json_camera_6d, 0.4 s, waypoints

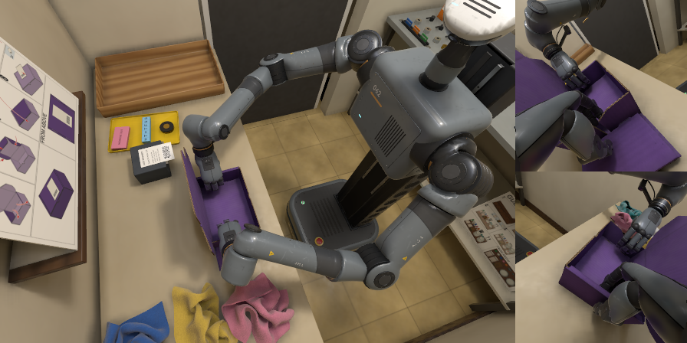R -147 25 921, -8 33 94, 28 91 -29, 4, tips 16 38 123, 25 58 124, 6 60 123, -14 59 120. L -71 214 819, -5 46 89, 32 85 -42, 33, tips 17 -23 122, 26 -71 124, 6 -75 124, -15 -72 121. Base. Camera 857, 4 -49 -87
{"right": {"position": [-0.147, 0.025, 0.921], "rotation": [0.956, -0.240, 0.170, 0.282, 0.913, -0.295], "gripper": 0.004, "thumb": [0.016, 0.038, 0.123], "index": [0.025, 0.058, 0.124], "middle": [0.006, 0.060, 0.123], "ring": [-0.014, 0.059, 0.120]}, "left": {"position": [-0.071, 0.214, 0.819], "rotation": [0.946, -0.266, 0.188, 0.322, 0.849, -0.419], "gripper": 0.033, "thumb": [0.017, -0.023, 0.122], "index": [0.026, -0.071, 0.124], "middle": [0.006, -0.075, 0.124], "ring": [-0.015, -0.072, 0.121]}, "base": [0.000, 0.000, 0.000]}

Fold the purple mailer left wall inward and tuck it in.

{"right": {"position": [-0.147, 0.025, 0.921], "rotation": [0.956, -0.240, 0.169, 0.282, 0.914, -0.293], "gripper": 0.000, "thumb": [0.021, 0.067, 0.109], "index": [0.024, 0.043, 0.118], "middle": [0.006, 0.055, 0.122], "ring": [-0.014, 0.056, 0.119]}, "left": {"position": [-0.071, 0.215, 0.820], "rotation": [0.945, -0.266, 0.188, 0.322, 0.850, -0.417], "gripper": 0.011, "thumb": [0.018, -0.037, 0.120], "index": [0.025, -0.061, 0.122], "middle": [0.006, -0.065, 0.123], "ring": [-0.015, -0.064, 0.121]}, "base": [0.000, 0.000, 0.000]}
